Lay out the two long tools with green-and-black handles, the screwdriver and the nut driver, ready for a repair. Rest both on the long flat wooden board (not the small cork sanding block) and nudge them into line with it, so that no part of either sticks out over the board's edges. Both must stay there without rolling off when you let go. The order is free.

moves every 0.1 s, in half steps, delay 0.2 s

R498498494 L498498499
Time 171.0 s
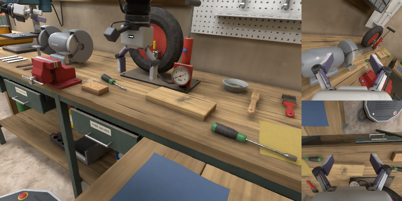C526 R494546377500600500415500553096e494463303 L356520533594521526532461414096e279437499

hold
R503498495499506498500e502488501
R511500493499512498500e505478511
R520504491499520496500e507464519
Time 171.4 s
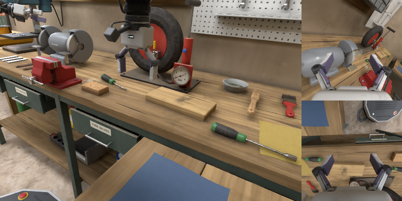C526 R494546377501600500417501555096e494463304 L356520533594521526532461414096e279437499

R529508491498528494500e511452528
R535510493498536492500e512438538
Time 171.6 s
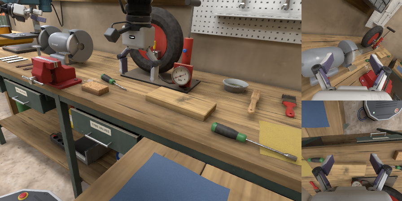C526 R497547377502600499421502561096e495460305 L356520533594521526532461414096e279437499

R543512497499542490500e516432556
R549512504501546487500e517424574
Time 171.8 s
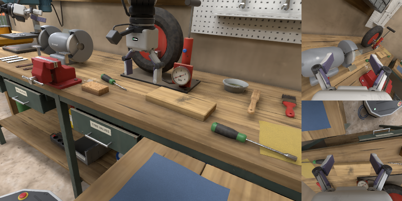C526 R500548376504600498427504569096e496455308 L356520533594521526532461414096e279437499

R553516513505550486500e518426593
R550520524507550488500
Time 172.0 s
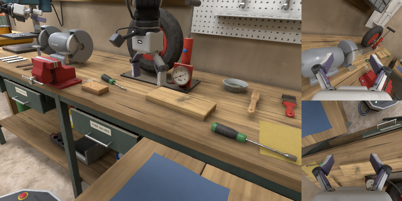C526 R505549376507600497440507579096e498448315 L356519533594521526532461414096e278437499

R547526539510550489500
R537532556514548490500
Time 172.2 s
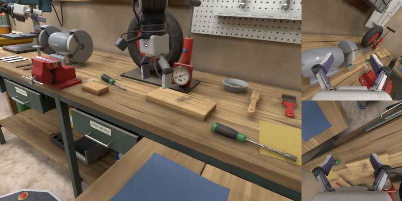C526 R510552379511599498455507589096e499441325 L356520533594521526532461414096e279437499

R524540576519548493500
R505550600525548500500
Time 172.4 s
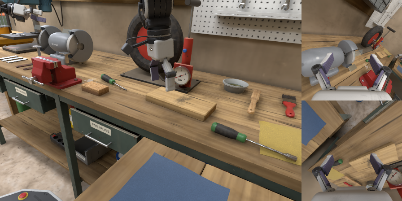C526 R515556386515599500475503597096e500436340 L356520533594521526532461414096e279437499

R486556623533548508500
R465554643540546519500
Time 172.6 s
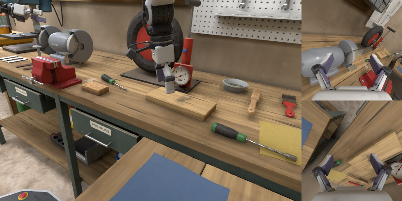C526 R516560394515599504488498599096e500436358 L356520533594521526532461414096e279437499

R441548656545546532500
R424536660546544542500
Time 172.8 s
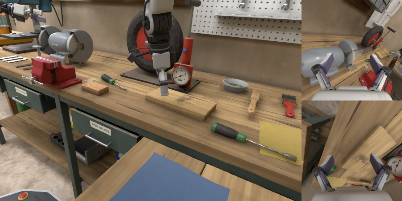C526 R513567408511598514505485599096e497439375 L356520533594521526532461414096e278437499

R408522656544542551500
R394510649540538560500
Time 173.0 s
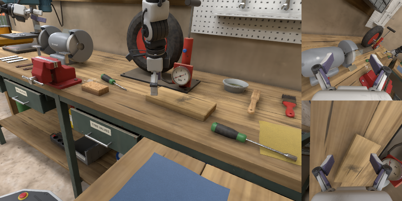C526 R504572429499595531528470591096e492444388 L356520533594521526532461414096e278437499

R387498637535532563500
R383490621527526565500
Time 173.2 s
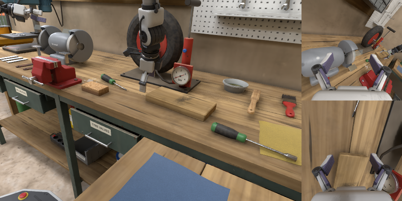C526 R493573444485589544546467583096e488449398 L356520533594521526532461414096e278437499

R383486600521520565500
R392482579514516561500
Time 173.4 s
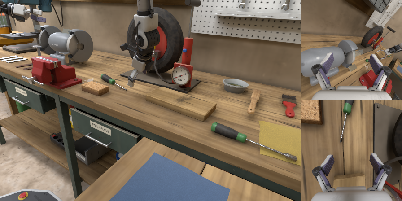C526 R481572456470580552559473576096e482453406 L356520533594521526532461414096e278436499

R403480562508510556500
R419480546506506546500
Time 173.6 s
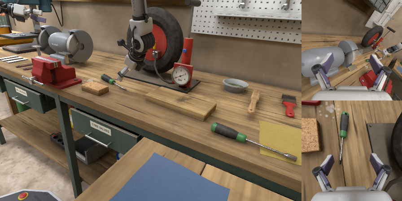C526 R472571462460573556566481573096e478457412 L355520533594521526532461414096e278437499

R436482531503504536500
R456486520503502526500
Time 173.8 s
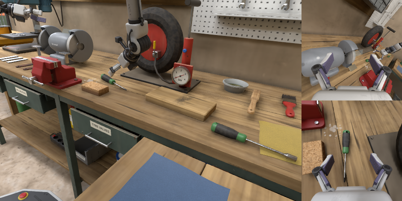C526 R462569468448563558571494571096e474460415 L355520533594521526532461414096e278437499

R478490510502502516500
hold
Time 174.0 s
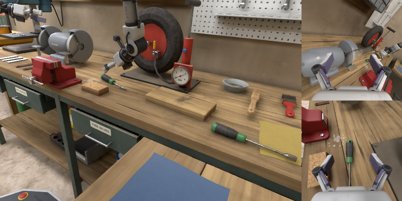C526 R457568471444559558571499570096e472462417 L355520533594520526532461414096e278437499

R501496498
hold
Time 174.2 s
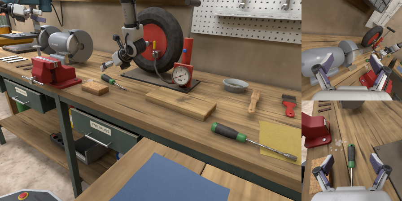C526 R457568471443558559572500570096e472462418 L355520533594520526532461414096e278437499

hold
hold
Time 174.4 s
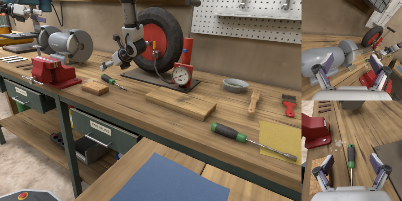C526 R457568471443557559572500570096e472463418 L355520533594520526532461414096e278437499

hold
R501498496
R500496494
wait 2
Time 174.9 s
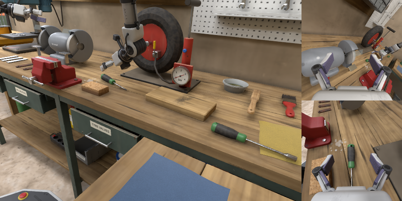C526 R457568471443557559572500570096e472462417 L355520533594520526532461414096e278437499

hold
R487516507500500500462
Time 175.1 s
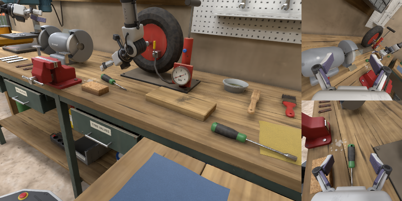C526 R457568470443557559572500570096e472462417 L355520533594520526532461414096e278437499

R473534517
R465554524
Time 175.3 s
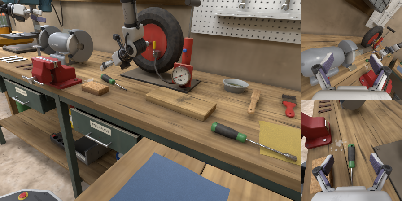C526 R457568471443557559572500570096e471463418 L355520533594520526532461414096e278437499

R465564526
R475558517
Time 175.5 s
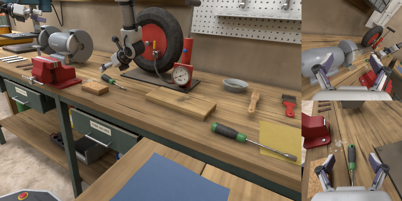C526 R454572473443558558572500570070e468468420 L355520533594521526532461414096e278437499

R486542508
R496520501
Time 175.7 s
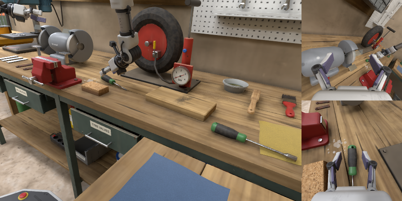C526 R450579476443558558571500570058e465475422 L355520533594521526532461414096e278437499

hold
R501498498
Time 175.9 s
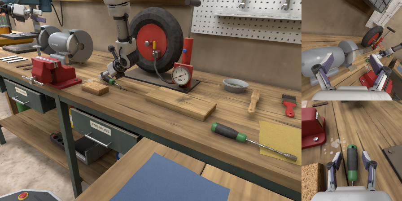C526 R449583477443557558571500570058e464478422 L355520533594521526532461414096e278436499

R499500496500500500460
R499500498500500500460
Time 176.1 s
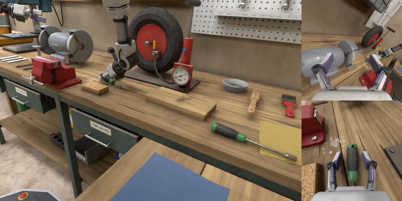C526 R450583477443557559572500570058e464478422 L355520533594520526532461414096e278437499

R499498498500500500460
R501498496500500500464
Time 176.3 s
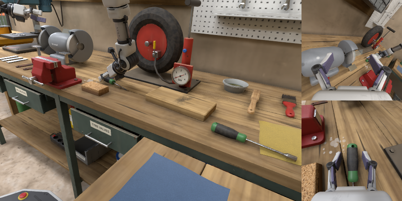C526 R449583477443558558572500570047e464478422 L355520533594520526532461414096e278437499

hold
hold
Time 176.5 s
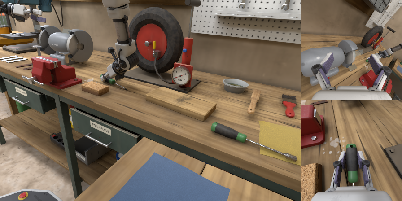C526 R449583477443558558572500570032e464478422 L355520533594520526532461414096e278437499

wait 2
R503474495
R508448492498502501500
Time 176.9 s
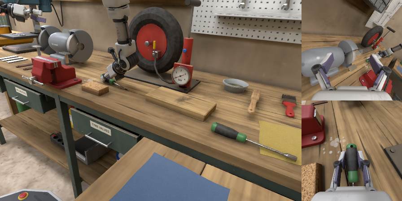C526 R450583477443557559572500570032e464478422 L355520533594520526532461414096e278437499

R523428486492510502500
R535426476483520505500
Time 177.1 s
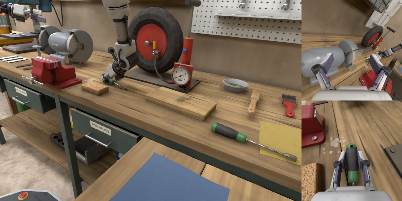C526 R450579476443558559572500569032e465473422 L356520533594520526532461414096e278437499

R543440474476528504500
R543460474474530503500
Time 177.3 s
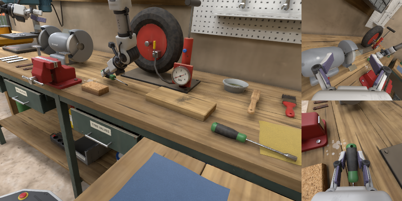C526 R452573475445559559575503566032e468464421 L355520533594520526532461414096e278437499

R541476475472530503500
R539482475471530501500
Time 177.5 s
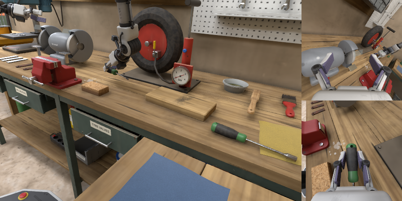C526 R458567472452565559583511555032e469457419 L355520533594520526532461414096e278437499

R539486475473532501500
R541488473475534500500
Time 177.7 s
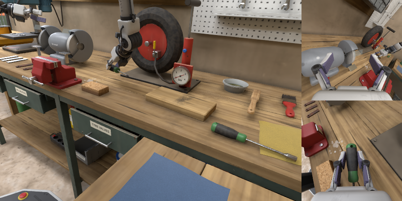C526 R461566470456569558587516547032e471453418 L355520533594520526532461414096e278437499

R541490473475534500500
R542494472475534498500
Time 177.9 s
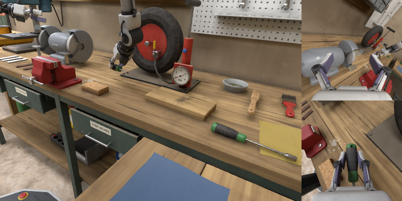C526 R465565468462574556591520536032e472449416 L355520533594520526532461414096e278437499

R542496472477534498500
R542498472477536498500
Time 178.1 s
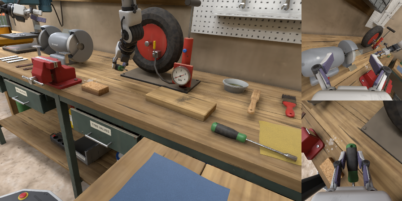C526 R469564465469578554595523523032e472446415 L355520533594520526532461414096e278437499

R542498472479536497500
R542498471479536497500
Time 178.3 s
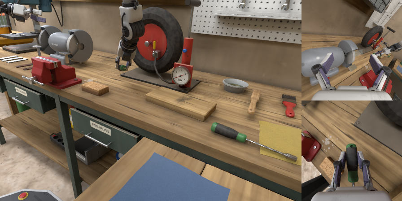C526 R474564462477584550597523506032e473444413 L355520533594520526532461414096e278437499

R542498471481536497500
R542498471480536495500
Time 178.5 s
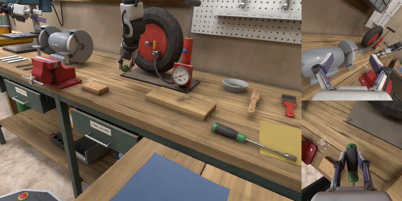C526 R479564459484587546597523492032e474442412 L355520533594520526532461414096e278437499

R542500471482538494500
R542500471482538492500
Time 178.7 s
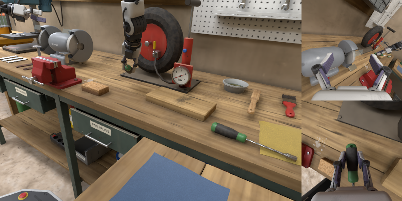C526 R482564458488590543596521482032e474441411 L355520533594520526532461414096e278437499

R540500471483538492500
R542500471483538492500
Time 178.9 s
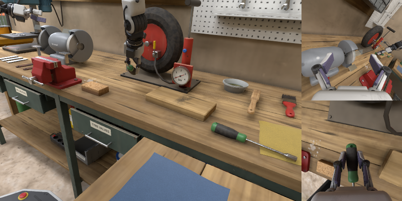C526 R486564455495592538593518468032e475439411 L355520533594520526532461414096e278437499

R541500469485538491500
R541500469485538489500
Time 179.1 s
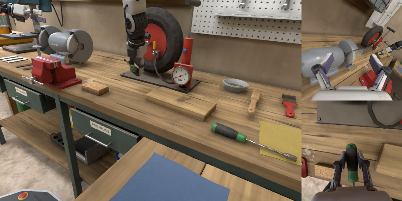C526 R491564452502594533588514455032e475439410 L355520533594520526532461414096e278437499

R540500469487538489500
R537500468487538489500
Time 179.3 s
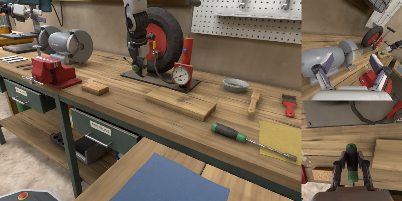C526 R495564450509596527582509443032e475439410 L355520533594520526532461414096e278437499

R537500468489538488500
R537500468490536486500
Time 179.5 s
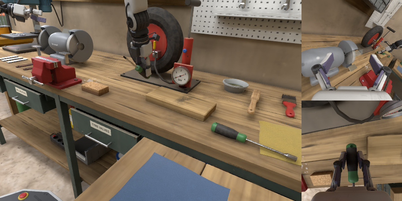C526 R500564447515596521574503432032e475439410 L355520533594520526532461414096e278437499

R538500470490536486500
R538500470492536484500
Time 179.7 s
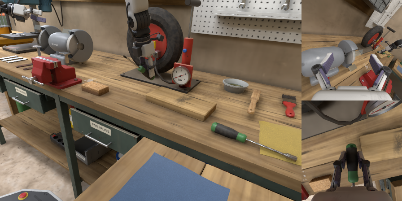C526 R504564444521596515564498423032e475439410 L355520533594520526532461414096e278437499

R538498470492536484500
R540498471494536483500
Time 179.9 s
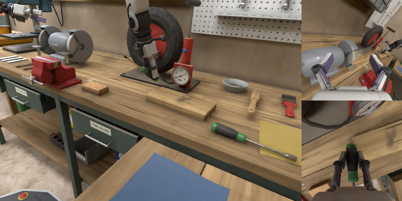C526 R508564442528596509554492416032e475440410 L355520533594520526532461414096e278437499

R538498472494536483500
R538500472495536481500
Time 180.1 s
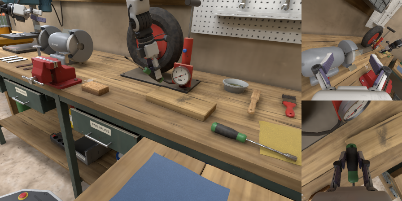C526 R512564439534594503542487410032e475441411 L355520533594520526532461414096e278437499

R538498472495536481500
R539498473497534480500
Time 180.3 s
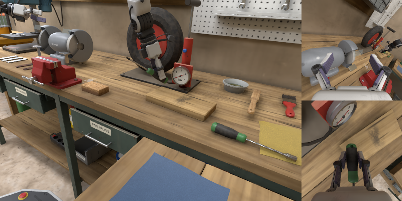C526 R516564436539592496530484406032e475443411 L355520533594520526532461414096e278437499

R539498473497534480500
R538498472498534478500
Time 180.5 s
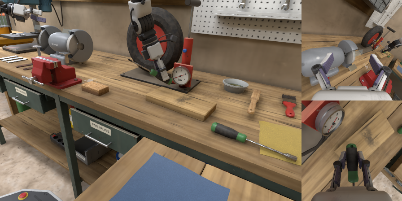C526 R520564434544589490516481403032e476445412 L355520533594521526532461414096e278437499

R537498474498534478500
R537498474498532476500
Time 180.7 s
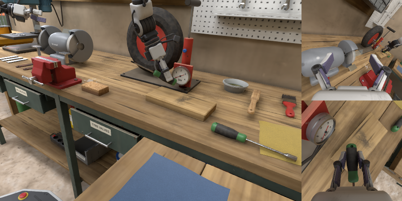C526 R524564431548586483503479402032e476447412 L355520533594520526532461414096e278437499

R537498474500532475500
R537498474502532475500
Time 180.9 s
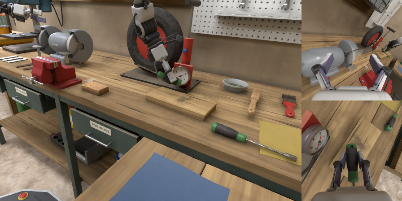C526 R528564429552582477490479403032e476450412 L355520533594521526532461414096e278437499

R535500474502530475500
R535502474502530475500
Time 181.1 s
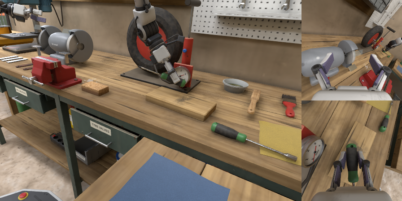C526 R531564426556577471477480405032e476453413 L355520533594521526532461414096e278437499

R537502474503530472500
R539502473503528472500
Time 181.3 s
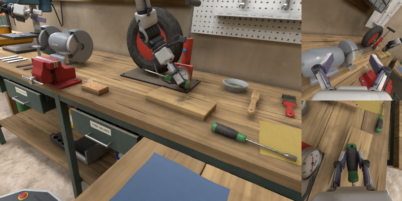C526 R536564424560571463463484409032e477457413 L355520533594521526532461414096e278437499

R543508468505528472500
R549514465506524474500
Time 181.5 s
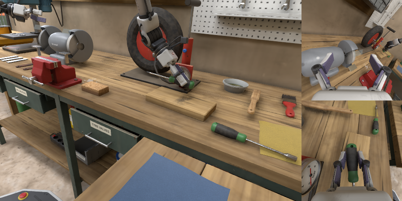C526 R539564422562567459454488412032e477462413 L355520533594521526532461414096e278437499

R545526468505518480500
R533534477503508487500
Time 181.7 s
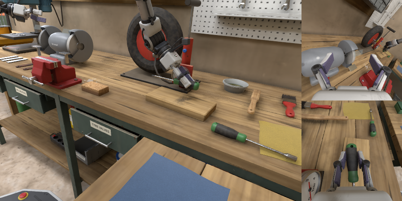C526 R543565419564562454445494417032e478468411 L355520533594521526532461414096e278437499

R517526485
hold
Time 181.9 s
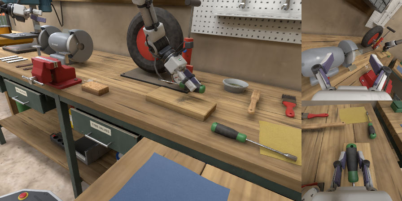C526 R548568416565558451440499420032e478474410 L356520533594521526532461414096e278437498

hold
hold
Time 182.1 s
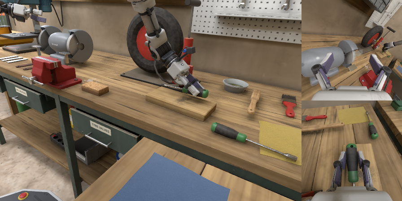C526 R550571415566557451440500420032e478476410 L356520533594521526532461414096e278437499

hold
hold
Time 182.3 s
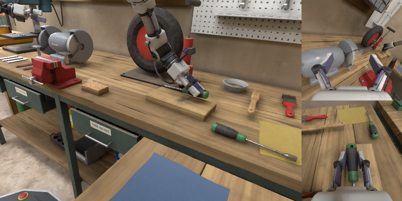C526 R549571415566557451440500420032e479476410 L355520533594520526532461414096e278437499

R502506501500504500500
R503514505500506500500
